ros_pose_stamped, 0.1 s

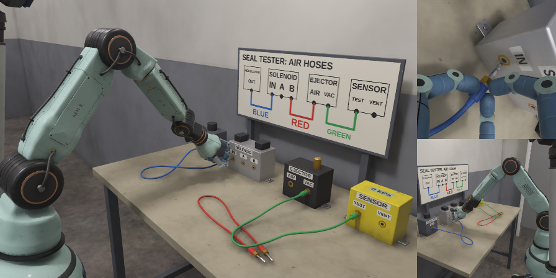R 617 46 902, 69 -4 -72, 30 -89 34, 11, tips 0 -17 132, 9 6 132, -11 7 132. Base. Camera -160 -843 1388, 59 75 -32, 79 -62 0
pose: {position: {x: 0.6168, y: 0.0465, z: 0.9018}, orientation: {x: 0.904, y: 0.206, z: 0.360, w: 0.105}}
gripper: {position: 0.0113}
thumb: {thumb_x: 0.0000, thumb_y: -0.0171, thumb_z: 0.1324}
index: {index_x: 0.0094, index_y: 0.0060, index_z: 0.1319}
middle: {middle_x: -0.0106, middle_y: 0.0071, middle_z: 0.1315}
base: {forward: 0.0000, left: 0.0000, turn_left: 0.000}

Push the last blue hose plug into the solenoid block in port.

pose: {position: {x: 0.6196, y: 0.0468, z: 0.9018}, orientation: {x: 0.904, y: 0.207, z: 0.359, w: 0.105}}
gripper: {position: 0.0000}
thumb: {thumb_x: 0.0000, thumb_y: -0.0106, thumb_z: 0.1280}
index: {index_x: 0.0092, index_y: 0.0060, index_z: 0.1318}
middle: {middle_x: -0.0060, middle_y: -0.0004, middle_z: 0.1269}
